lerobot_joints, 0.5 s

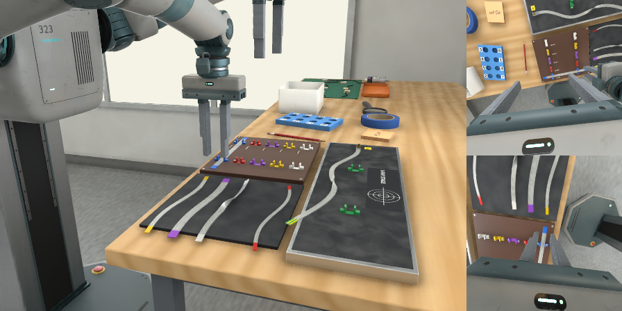R joints 104 13 -106 110 -81 74 -1, 503 17 848, 0 0 -100, -100 -7 0, 30. L joints 117 43 -96 105 112 -97 63, 556 228 1048, 0 0 -100, 0 -100 0, 128. Torso joints 591. Camera 870 -739 1125, -37 87 -33, 92 39 -2
{"right_j1.pos": 104.1, "right_j2.pos": 13.4, "right_j3.pos": -106.4, "right_j4.pos": 109.7, "right_j5.pos": -81.1, "right_j6.pos": 73.6, "right_j7.pos": -0.9, "right_grip.pos": 24, "left_j1.pos": 116.8, "left_j2.pos": 43.0, "left_j3.pos": -95.6, "left_j4.pos": 105.0, "left_j5.pos": 112.2, "left_j6.pos": -97.2, "left_j7.pos": 62.5, "left_grip.pos": 100, "t1.pos": 590.8}

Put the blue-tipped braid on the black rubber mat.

{"right_j1.pos": 104.0, "right_j2.pos": 13.8, "right_j3.pos": -106.2, "right_j4.pos": 110.0, "right_j5.pos": -81.3, "right_j6.pos": 73.3, "right_j7.pos": -0.9, "right_grip.pos": 20, "left_j1.pos": 116.8, "left_j2.pos": 43.0, "left_j3.pos": -95.6, "left_j4.pos": 105.0, "left_j5.pos": 112.2, "left_j6.pos": -97.2, "left_j7.pos": 62.6, "left_grip.pos": 100, "t1.pos": 590.7}
